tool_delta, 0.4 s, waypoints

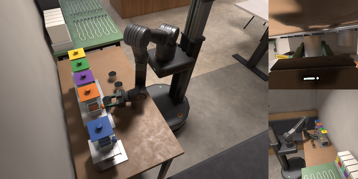R -184 860 636, -94 33 -5, 5 -1 -100, 55. Base. Camera 912, -1 76 65, 100 1 0

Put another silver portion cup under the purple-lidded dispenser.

R490519554500500500488 B500500500
